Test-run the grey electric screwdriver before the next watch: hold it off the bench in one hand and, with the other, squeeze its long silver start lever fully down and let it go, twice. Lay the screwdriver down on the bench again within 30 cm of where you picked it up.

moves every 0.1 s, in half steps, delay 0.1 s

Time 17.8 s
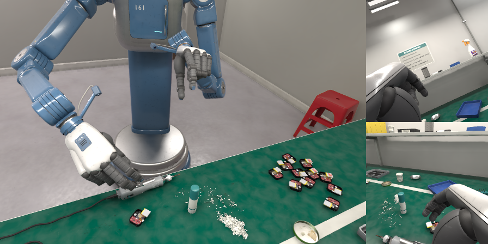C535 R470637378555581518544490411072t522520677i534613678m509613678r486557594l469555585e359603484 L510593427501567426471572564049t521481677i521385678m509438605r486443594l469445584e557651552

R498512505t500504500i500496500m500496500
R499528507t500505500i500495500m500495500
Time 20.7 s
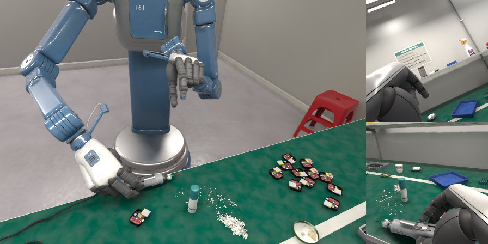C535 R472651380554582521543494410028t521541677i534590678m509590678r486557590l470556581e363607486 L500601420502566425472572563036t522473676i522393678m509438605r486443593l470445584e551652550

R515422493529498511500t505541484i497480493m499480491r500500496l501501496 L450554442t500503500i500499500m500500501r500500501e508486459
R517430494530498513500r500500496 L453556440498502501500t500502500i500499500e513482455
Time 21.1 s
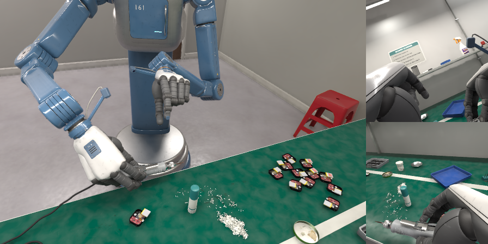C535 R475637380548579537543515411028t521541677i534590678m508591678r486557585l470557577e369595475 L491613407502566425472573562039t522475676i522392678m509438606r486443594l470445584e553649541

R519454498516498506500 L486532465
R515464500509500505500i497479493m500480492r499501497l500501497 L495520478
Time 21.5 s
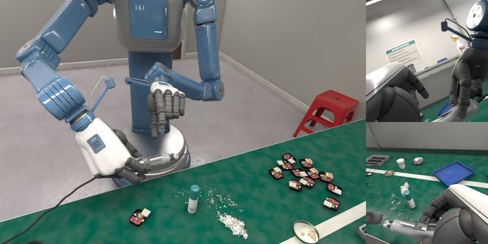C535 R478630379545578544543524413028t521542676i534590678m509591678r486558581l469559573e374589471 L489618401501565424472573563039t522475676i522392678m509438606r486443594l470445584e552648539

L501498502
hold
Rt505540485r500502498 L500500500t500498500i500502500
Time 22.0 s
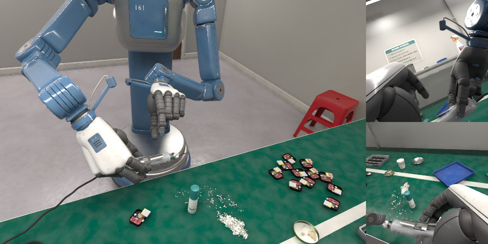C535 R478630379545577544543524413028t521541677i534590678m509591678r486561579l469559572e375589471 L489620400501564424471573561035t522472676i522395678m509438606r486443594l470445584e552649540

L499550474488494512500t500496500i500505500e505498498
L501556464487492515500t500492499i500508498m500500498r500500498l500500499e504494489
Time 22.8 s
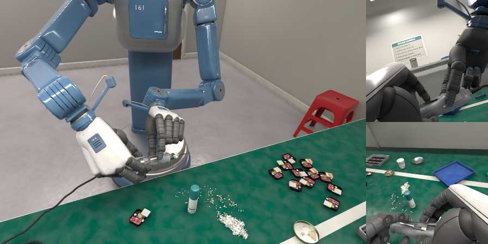C535 R478630379545577544543525413028t521541677i534590678m509591678r486561579l469559572e375589471 L489633389499558419462575554028t521468676i521399678m509438605r486443594l470445585e552647537

Li500498500
hold
L501496502
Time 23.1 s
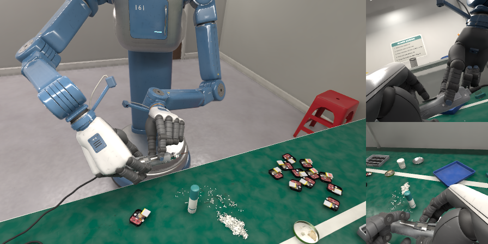C535 R478630379545577544543525413028t521541677i534590678m509591678r486561579l469559572e375589471 L489633389499559419462575554029t521468677i522398678m509438605r486443594l470445585e552647536

hold
hold
Rt506540485 L501496502
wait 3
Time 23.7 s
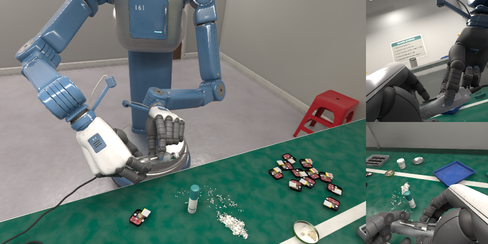C535 R478630379545577544543525413028t521541677i534590678m509591678r486561579l469559572e375589471 L489633389499559419462575554029t521468677i522398678m509438605r486443594l470445585e552647536

Lt500496500i499502500
Lt500495500i499504500
Lt500495500
Lt500496500i500505500
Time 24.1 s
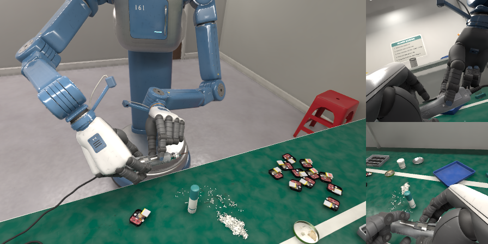C535 R478630379545577544543525413028t521541677i534590678m509591678r486561579l469559572e375589471 L489633389499559419462575554024t521464677i521400678m509438605r486443594l470445585e552647536

Lt500496500i500505500
Li500501500
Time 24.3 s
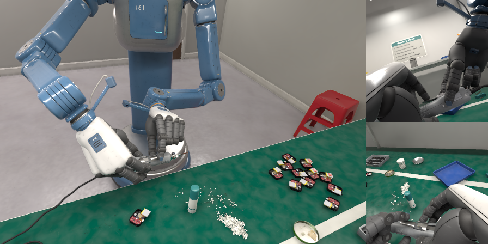C535 R478630379545577544543525413028t521541677i534590678m509591678r486561579l469559572e375589471 L489633389499559419462575554021t521462677i521402678m509438605r486443594l470445585e552647536

Lt500496500i500499500
Lt500495499i501507499
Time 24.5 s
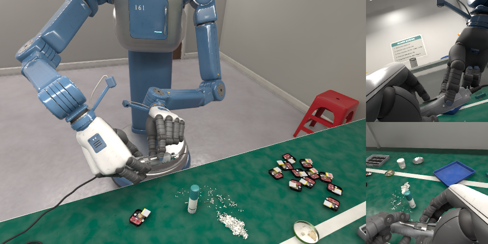C535 R478630379545577544543525413028t521541677i534590678m509591678r486561579l469559572e375589471 L489633389499559419462575554019t521460677i521402678m509438605r486443594l470445585e552647536

Lt502481494i503524494m500500496r500499497l500499497
Lt503467488i505537487r500500496l501500496
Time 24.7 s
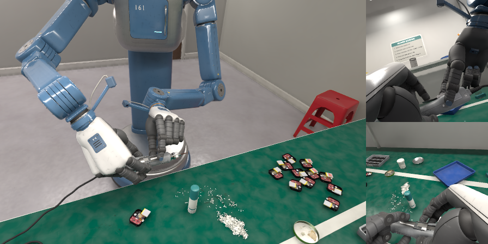C535 R478630379545577544543525413028t521541677i534590678m509591678r486561579l469559572e375589471 L489633389499559419462575554017t521459676i522403678m509438605r486443594l470445585e552647536

Lt504463486i506539485m500500495r500500496l501500496
Lt504464486i507537485m500500495r500500496l501499496
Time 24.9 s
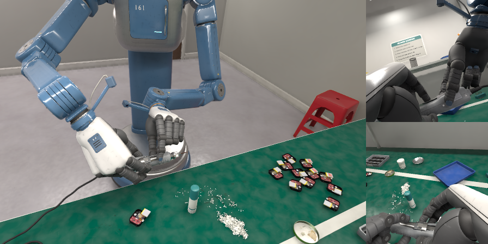C535 R478630379545577544543524413028t520541677i534590678m509591678r486561579l469559572e375589471 L489633389499559419462575555012t522456675i521407677m509438601r486443590l470444582e552647536

Lr500500496l501499496
Lm500500496r500499496
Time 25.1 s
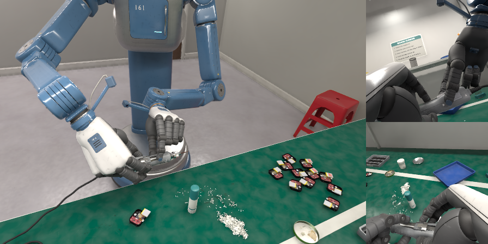C535 R478630379545577544543524413028t520541677i534590678m509591678r486561579l469559572e374589471 L489633389500559419462575554011t524455675i528407678m509438598r486443588l470444579e552647536

Rt508541484i497479493m499481492 Lt500465487i498538485m500500496r499499496l500499497
Li496538484m500500496r499499496l500500497
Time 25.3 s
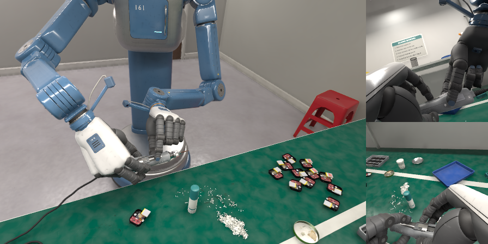C535 R477630379546577544542524413028t520541677i534589678m509590678r486561579l469559572e374589471 L489633389500559419461575554011t525455675i532407678m509438596r487443586l471443577e552647536

Lt501465486m500500496r499499496l500499497
Lm500499496r500499497l500499497
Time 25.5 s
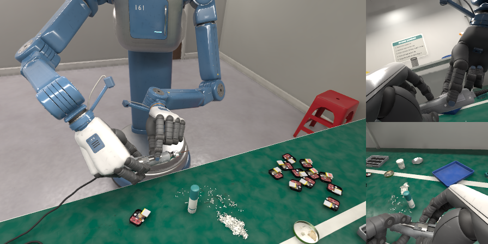C535 R478630379546577544543524413028t521541677i535590678m509590678r486561579l469559572e374589471 L489633389500559419461574554011t522455676i523408678m509438593r486442583l470443575e552647536

Lt507464486i507536486r500498498
Lm500498498r500498498l500499498
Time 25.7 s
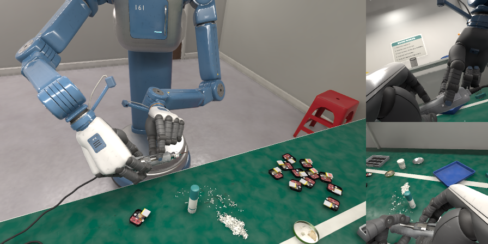C535 R478630379546577544543524413028t521541677i535590678m509590678r486561579l469559572e375589471 L489633389499559419462575555012t521455675i522408677m509438590r486442581l469442573e552647536

hold
Li500537484r499498499
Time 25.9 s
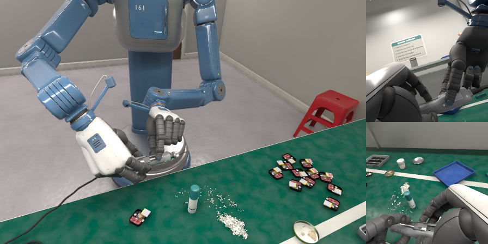C535 R477630379546577544543524413028t521541677i535589678m509590678r486561579l469559572e374589471 L489633389500559419462575554012t524455676i528407678m509436589r486440580l469441572e552647536

Lt502468488i499536485
Lt503485496i503516496r500499500
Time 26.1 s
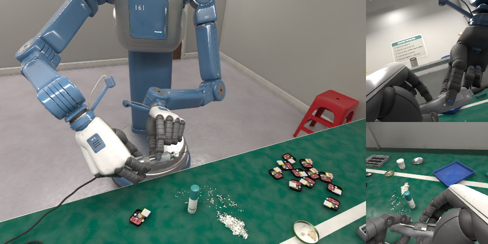C535 R478630379546577544543524413028t521541677i535590678m509590678r486561579l469559572e375589471 L488633389499559419462575555013t522456676i521408677m509436589r486439579l469441572e552647536

L503494501t503500500i507500501r501501500
Lt503500500i506499501
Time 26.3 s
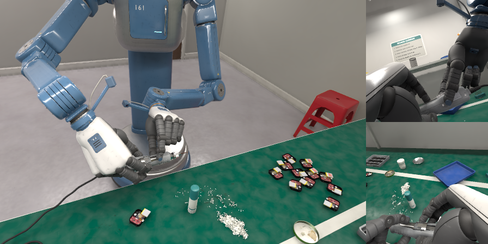C535 R478630379545578544543524413028t522541677i535590678m509590678r486561579l469559572e375589471 L489633389499559419462575555016t523458676i525406678m509436589r486439580l469441572e553647536

Lt501499499r500501500
Li502501499
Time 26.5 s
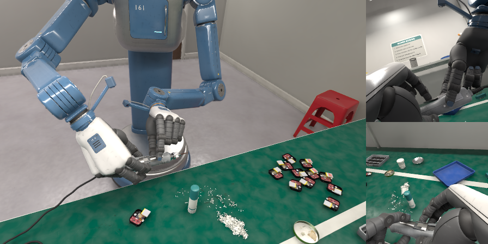C535 R478630379545577544543525413028t522541677i535590678m509590678r486561579l469559572e375589471 L489633389499559419462575554019t523460676i527404679m509436589r487440580l469441572e553647536

Lt501499499i502500499
R502496504 Lt501504500i501496500m500501503r500501502l500501502
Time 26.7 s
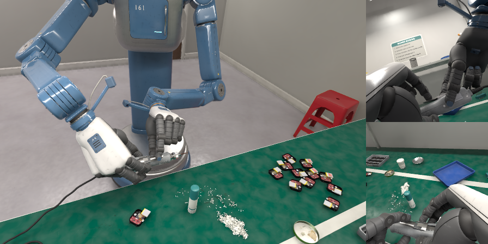C535 R478630379545577544543525413028t522541677i535590678m509590678r486561579l469559572e375589471 L489633389499559419462575554019t523460676i528403678m509436589r486440580l469441572e553647536

Ri496478492 Lt500510500i497492500m500501508l500501504
Lt498510501i494491500m500501508r500502508l500502504
